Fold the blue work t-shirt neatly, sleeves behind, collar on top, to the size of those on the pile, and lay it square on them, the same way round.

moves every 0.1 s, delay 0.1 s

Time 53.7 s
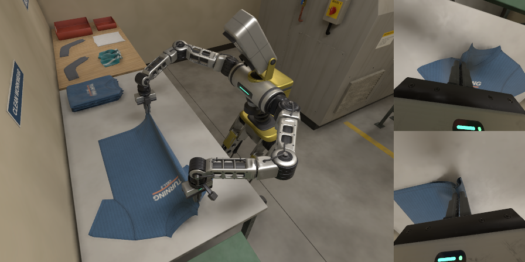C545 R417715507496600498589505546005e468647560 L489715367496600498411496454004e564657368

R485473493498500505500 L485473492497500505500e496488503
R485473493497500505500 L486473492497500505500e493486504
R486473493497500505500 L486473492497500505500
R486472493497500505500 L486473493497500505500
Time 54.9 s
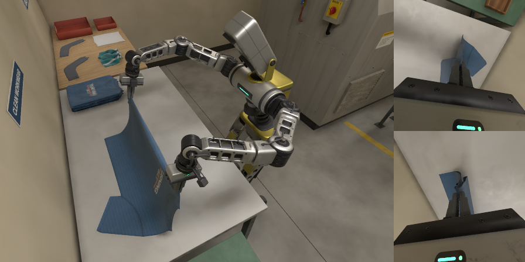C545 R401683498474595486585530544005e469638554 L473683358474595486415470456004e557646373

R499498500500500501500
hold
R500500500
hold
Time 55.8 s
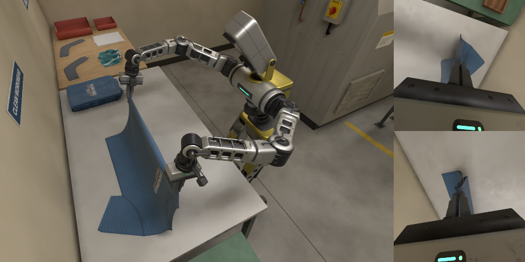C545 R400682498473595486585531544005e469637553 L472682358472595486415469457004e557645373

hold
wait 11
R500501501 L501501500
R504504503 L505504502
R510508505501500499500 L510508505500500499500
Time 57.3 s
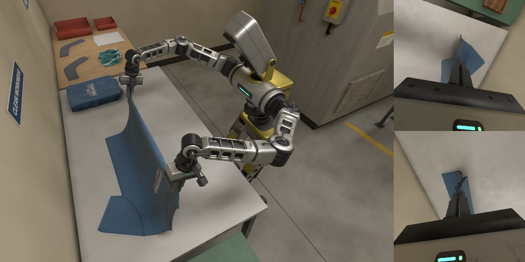C545 R400682498473595486585531544005e469637553 L472682358472595486415469457004e557645373

R515511508501500498500e504499515 L515511508501500498500e514501493
R518513510501500498500 L518514509501500498500
R519514511 L520514510501500498500
R520514511501500499500 L520514510
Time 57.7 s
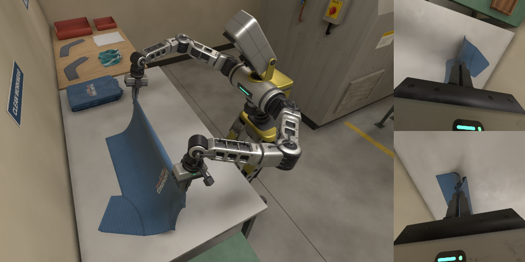C545 R407687502475596487585528544005e470637560 L479687361475596487415471456004e563646370

R520513511501500498500 L520513510501500499500
R520512511 L521513510501500499500
R520513511 L521513511
R519514511 L520513510500500499500
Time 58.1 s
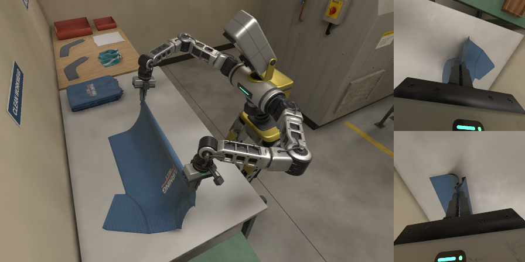C545 R416693506476596488586527544005e473640568 L488693366476596488414473456004e571649367

R518515510500500499500 L518514509
R517515509 L517516509
R516517508 L516518508
R516519508 L516518508e515505498
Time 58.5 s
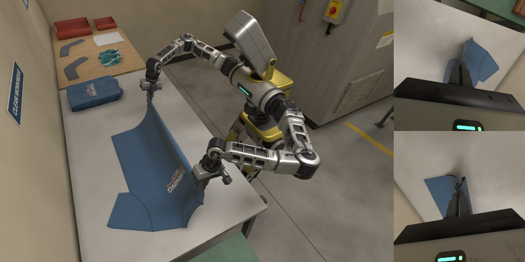C545 R424700510477597488586526544005e476643576 L496700370476596488414474456004e579652365

R515520509 L516519508e513502499
R515519509 L515519508e512505499
R515519508 L515520507e513506499
R515520508 L515520507e514507499
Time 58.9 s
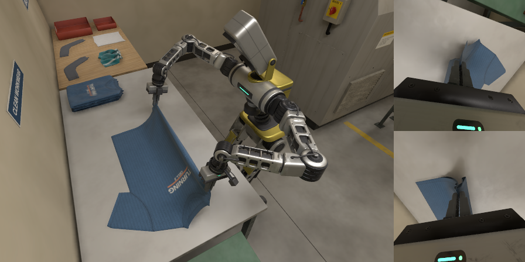C545 R430708514477597488586526544005e479647582 L502708373477596488414474456004e585654364

R516519508 L516518508
R516518508 L516518509
R516517509500500501500 L517517508
R516517510500500502500 L517517508500500501500
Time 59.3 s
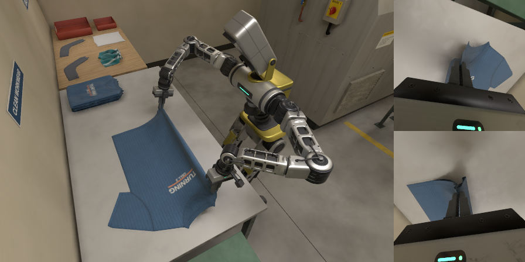C545 R437716517477597488586526544005e482651586 L509716377477596488414474456004e591657364

R517516510499500502500 L518515509499500502500
R518514510499500502500 L518514510498500503500
R519513510499500503500 L519514510498500503500
R519513510498500503500 L519513509498500503500
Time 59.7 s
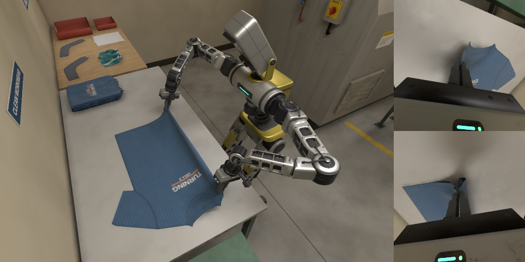C545 R445723521474596487585530544005e488656592 L517723381473595486415470457004e598660365

R519513510498500503500 L519513509498500503500
R518513510498500504500 L519514510499500503500
R517515509498500504500 L518514509498500504500
R516516509498500504500 L517515508497500504500
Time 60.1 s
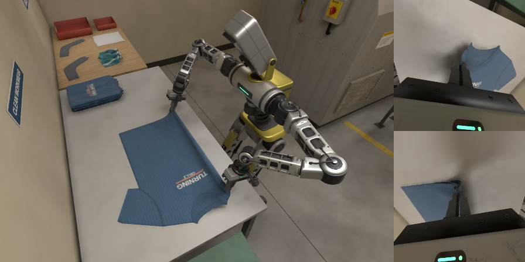C545 R453729525468593484583536543005e496661599 L525729385468594484417465457004e607663366

R516516509498500505500 L516517508497499504500
R516516508498500505500 L515517508498499505500
R514516507498500504500e515503509 L514516507498500505500
R511515506498500504500e511499506 L512514506498500504500
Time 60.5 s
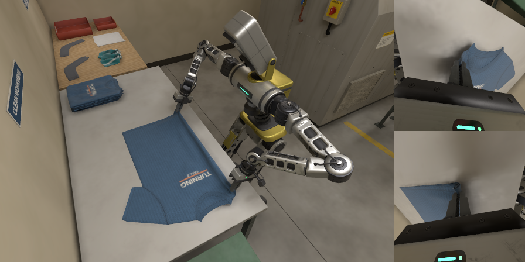C545 R460736529462590481580543542004e504665604 L532736388462590480420457458004e614664368

R509512505498500503500e509498505 L509512505498500503500
R506508504498500502500 L507509503499500502500
R503504502
L501501500
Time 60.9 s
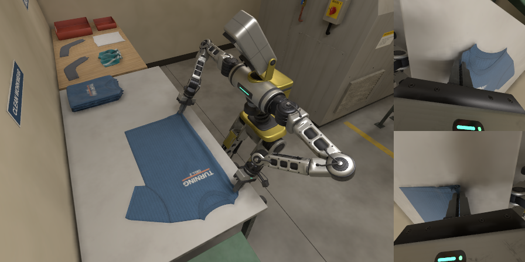C545 R463740531459588478579547540004e508665606 L536741390458588479422453459004e617665370

hold
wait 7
R501501499 L500500501
R501501498500500500518 L499501502500500500518
R501501498 L499501502
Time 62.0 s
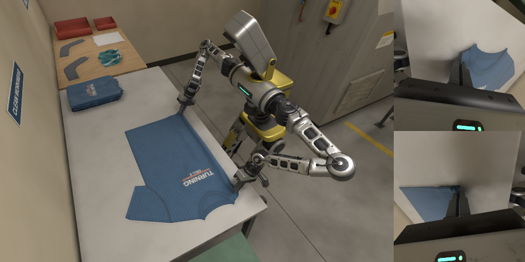C545 R464741531459588478579547540004e508665606 L535741390458588479421453459004e617665370

hold
hold
hold
R500498500501500499500 L500498500500500499500
R501496501502500497503 L501496500501500497504
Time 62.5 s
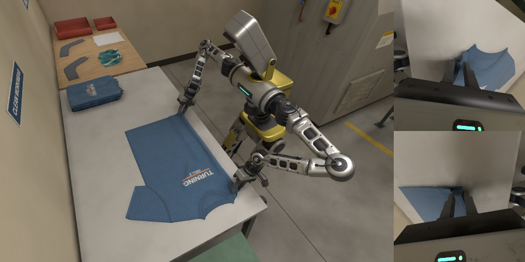C545 R464741530459588478579547540022e507665605 L535741391458588479421453459022e616665369

R502494501503500495500 L502494501503500495500
R502493501504500493504 L503493501504500493503
R502489501505500491500 L503489501504500491500
R503485502505500490505 L503485502505500490505
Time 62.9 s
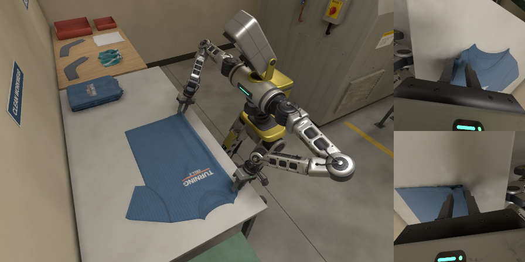C545 R465739530465592482582539542028e506665605 L536739391465592482418460458028e616665369

R502481501506500489500 L501481501506500489500
R500479500506500489505 L499479500506500488505
R495477497506500489500 L494477497506500488500
R490476495506500489505 L490476495506500489505
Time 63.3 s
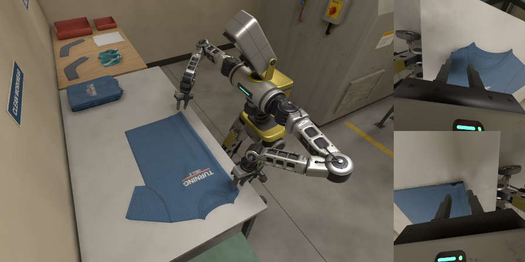C545 R465731531480597490587522545038e501663603 L537731391480597490413478456038e612663368

R485479492505500490500e484493490 L485479492505500491500e474490493
R481484489504500492504e474489480 L481485490504500493505e472490494
R477489487503500494500 L477489488503500494500
R475493486503500496500 L476493488503500495500
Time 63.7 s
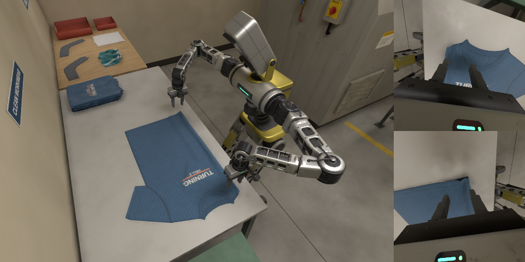C545 R459722528494600497589506546047e491660595 L530722388494600497411493455048e601660365

R478497489502501497500 L478496489502500497500
R483498492501500498500 L483498491501500498500
R491499496 L491499495
R497500498500500500503
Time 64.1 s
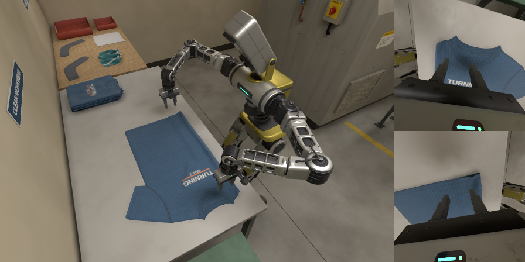C545 R450720523500600500589500546047e482656587 L521720384500600500411500455048e591658364

R500500500 L500500500
hold
hold
hold
B504500500
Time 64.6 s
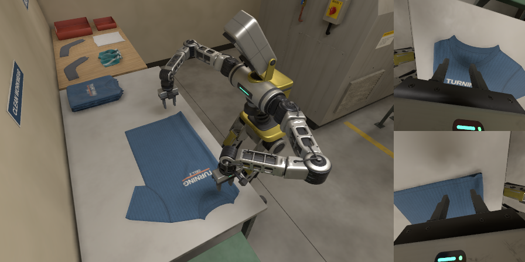C545 R449720523500600500589500546050e482656587 L521720383500600500411500455048e590658364

B516500500
B530500499
B536500499
B529500500
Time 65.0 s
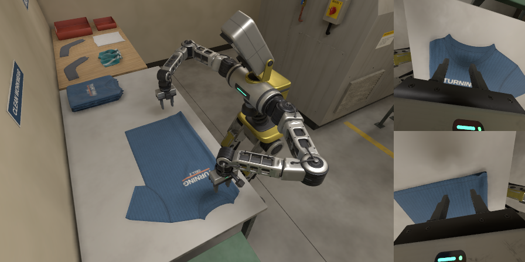C545 R444719520500600500589500546050e476656584 L515719381500600500411500455048e584658361

B513500500
hold
hold
hold
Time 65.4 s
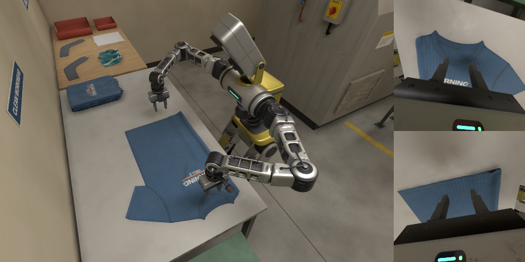C545 R437720516500600500589500546050e469656580 L508720377500600500411500455048e577658357

hold
hold
hold
R483502490 L482502491
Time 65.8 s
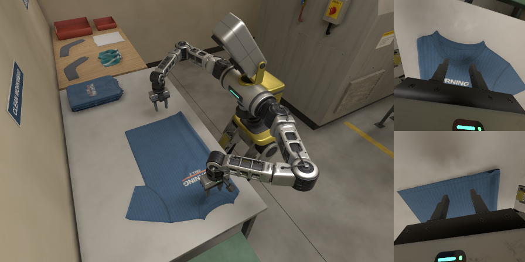C545 R437720517500600500589500546050e470656580 L508720377500600500411500455048e578658358

R466505480 L465505483
R460509477 L460509481
R464511479 L464512483
R468514482 L468514485
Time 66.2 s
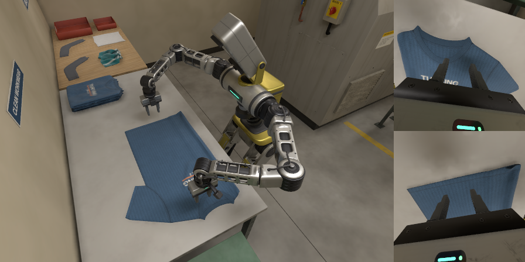C545 R424722509500600500589500546050e463656571 L495722371500600500411500455048e567659358

R470518484 L470517486
R473520486 L474520487e473504507
R477521487 L477522488
R481528489 L480527489
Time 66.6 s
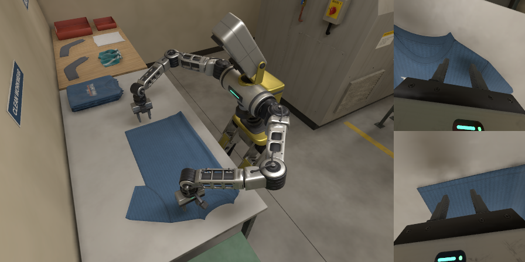C545 R411730502500600500589500546050e456658558 L483730365500600501411501455048e554661361

R484533491 L484533492
R490527496 L491527495
R497516499 L497517498
R500509500 L500509500
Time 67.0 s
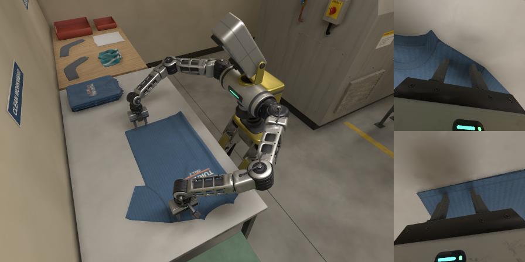C545 R406742499500600500589500546050e453664549 L477742362500600500411500455048e546667364

R500507500 L500506501
R500505500 L500505500
R500503500 L501503500
hold
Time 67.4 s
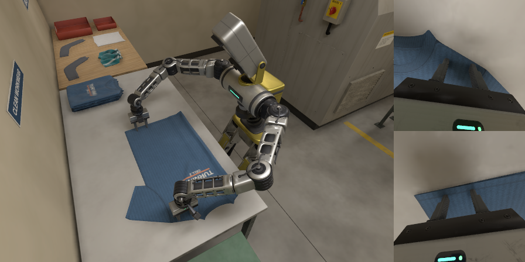C545 R406744499500600500589500546050e453666549 L477744362500600500411500455049e546668364

hold
R501502501500500500492 L501502500500500500496
R502502501500500500490 L502502501500500500490
R503502502500500500495 L504502501
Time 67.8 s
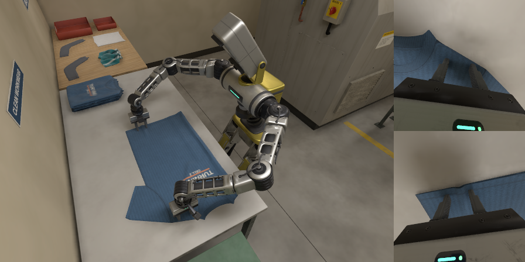C545 R406744500500600500589500546041e453666549 L477744362499600500411500455039e546668364

R503502502500500499490e500495501 L504502501500500499493
R504502502e500495501 L504502502
R503502502500500500495e501500504 L504502502500500500494
R504502503 L504502502
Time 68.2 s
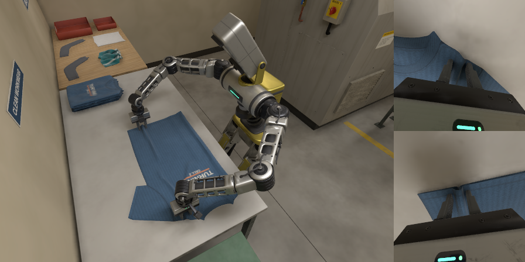C545 R407744500500600500589500546026e453665550 L478744363500600500411500455026e547668364

R504502503501500500493 L504502501500500499494
R504502503 L504502501500500499500
R503502503500500499493 L504502501500500500492
R504502503 L505502502
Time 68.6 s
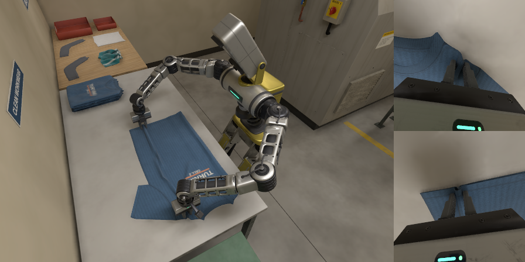C545 R409744501500600500589500546013e454665552 L479744363500600500411500455012e549668363

R504502502500500500494 L505502502500500499494
R505502503501500500494 L505502502500500499494
R504502503 L505502502
R503502503
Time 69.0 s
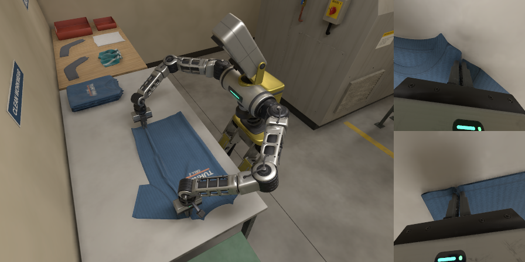C545 R410744501500600500589500546005e454664553 L481744364500600500411500455005e550668362

hold
R501502501
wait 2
R504494504 L506494501
R508485507 L511485502e510489496
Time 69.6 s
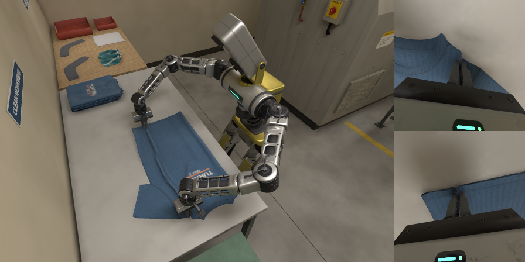C545 R411744502500600500589500546005e454664554 L481744364500600500411500455005e551668362

R512476510 L514476504
R515472511 L517472507
R519472511 L520473509
R520473511 L521473510
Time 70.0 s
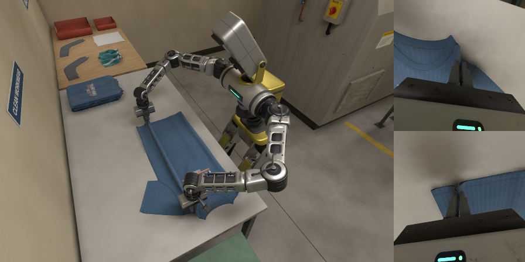C545 R415735505500600500589500546004e457659561 L487735366500600500411500455005e557663360

R520477511 L521476511
R519480511 L520480510
R516485509 L516485508
R512490506 L512490506
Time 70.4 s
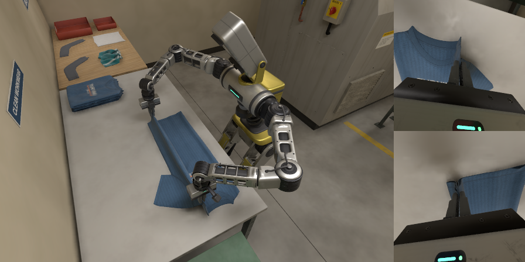C545 R424725510500600500589500546004e462656570 L496725371500600500411500455005e567660358

R506495503 L506495503
hold
L500500500
hold
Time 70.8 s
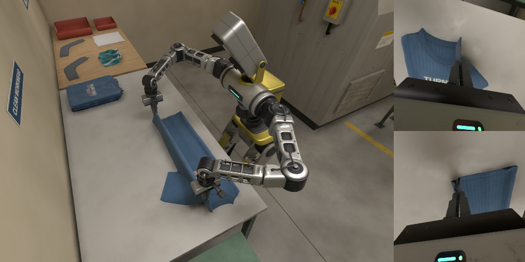C545 R427722512500600500589500546004e464655573 L499722372500600500411500455005e570659358

hold
hold
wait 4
R504494503 L504494502
R509488505 L509488505
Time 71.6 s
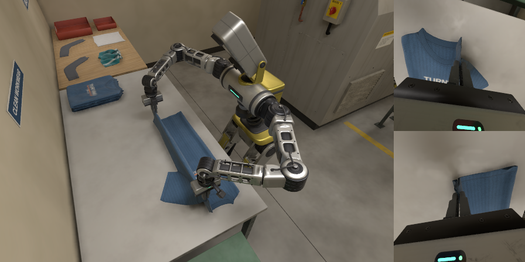C545 R427722512500600500589500546004e464655573 L499722372500600500411500455005e570659358

R514482508 L515482507
R516479509 L517480507
R517478510 L518479508
R518479510 L518478509
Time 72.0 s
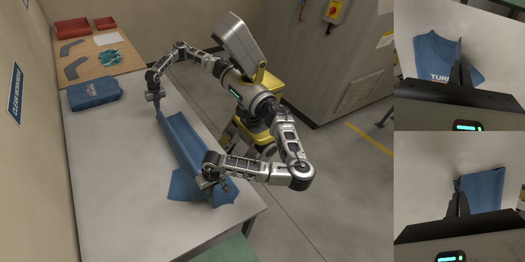C545 R433715514500600500589500546004e467654578 L505715375500600500411500455005e575657358

R518479510 L518479509
R518479509 L518479509
R518479509 L519479509
R518479510 L519478510
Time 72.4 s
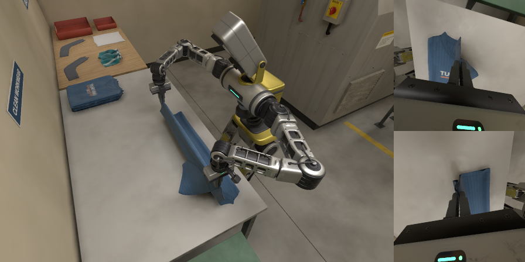C545 R441706518500600500589500546004e472654583 L513706379500600500411500455005e582656358

R519479510 L518479509
R518478510 L518479509
R518479510 L519479509
R519480510 L519480510
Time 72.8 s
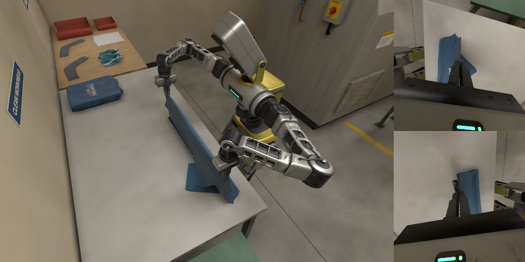C545 R449696523500600500589500546004e477654588 L521697383500600500411500455005e588655359

R520482511 L520481511
R521484511 L521484511
R520486511 L520487510
R518489510 L519489509
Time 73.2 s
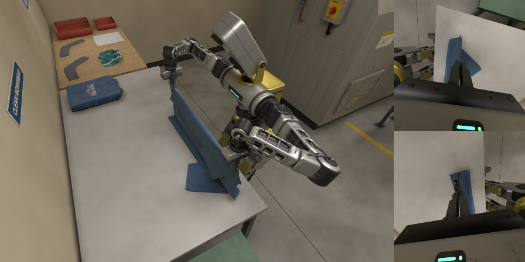C545 R457688527500600500589500546004e482655591 L530688388500600500411500455005e593654360

R515493508 L515492508
R511495506 L511495506
R505497503 L506498503
R502499501 L502499500
